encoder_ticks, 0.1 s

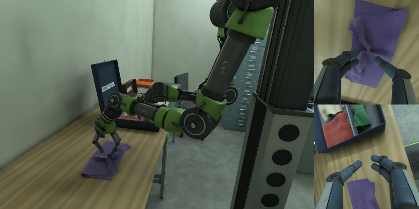R joints -26 -13 112 -51 -68 -141, 451 -200 947, 16 -41 -90, -95 20 -26, 20, tips 0 -19 145, 12 18 146, -12 18 147. L joints -23 10 85 -20 -63 -143, 547 52 883, -5 -3 -100, 99 16 -6, 34, tips 0 26 145, 12 -25 147, -12 -25 146. Torso joints 745. Base. Camera 219 775 1356, 15 -94 -31, -98 -17 5
1757,1899,3323,1470,1278,439,20,0,-19,145,12,18,146,-12,18,147,1785,2156,3011,1817,1331,421,34,0,26,145,12,-25,147,-12,-25,146,745,0,0,2048

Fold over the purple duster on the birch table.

1757,1899,3323,1470,1278,439,21,0,-19,145,12,18,147,-12,18,147,1787,2143,3047,1795,1316,452,34,0,26,145,12,-25,147,-12,-25,147,745,0,0,2048
